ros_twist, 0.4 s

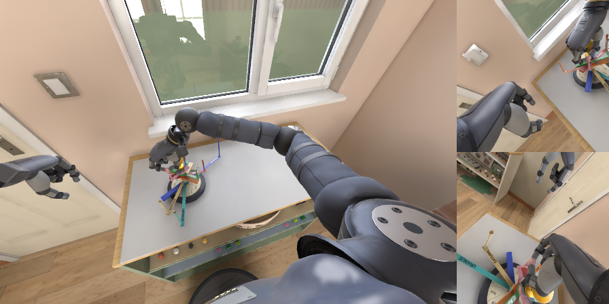R 525 18 178, 1 2 -100, 28 96 2, 5, tips 18 32 107, 18 59 108, 7 45 63, -10 43 56, -22 42 51. L 501 252 270, 2 -1 -100, -94 33 -2, 20, tips 15 -22 125, 15 -72 126, 6 -43 74, -10 -40 66, -21 -39 60. Base. Head -26 46. Camera 123 -35 624, 63 -30 -72, -43 -90 0

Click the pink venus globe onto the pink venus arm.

right_twist: {linear: {x: -0.004, y: 0.007, z: -0.011}, angular: {x: 0.00, y: 0.00, z: 0.00}}
right_gripper: {position: 0.000}
right_thumb: {thumb_x: 0.000, thumb_y: 0.000, thumb_z: 0.000}
right_index: {index_x: 0.000, index_y: 0.000, index_z: 0.000}
right_middle: {middle_x: 0.000, middle_y: 0.000, middle_z: 0.000}
right_ring: {ring_x: 0.000, ring_y: 0.000, ring_z: 0.000}
right_little: {little_x: 0.000, little_y: 0.000, little_z: 0.000}
left_twist: {linear: {x: 0.000, y: 0.000, z: 0.000}, angular: {x: 0.00, y: 0.00, z: 0.00}}
left_gripper: {position: 0.020}
left_thumb: {thumb_x: 0.000, thumb_y: 0.000, thumb_z: 0.000}
left_index: {index_x: 0.000, index_y: 0.000, index_z: 0.000}
left_middle: {middle_x: 0.000, middle_y: 0.000, middle_z: 0.000}
left_ring: {ring_x: 0.000, ring_y: 0.000, ring_z: 0.000}
left_little: {little_x: 0.000, little_y: 0.000, little_z: 0.000}
cmd_vel: {linear: {x: 0.000, y: 0.000}, angular: {z: 0.000}}
head: {pan: 0.00, tilt: 0.00}
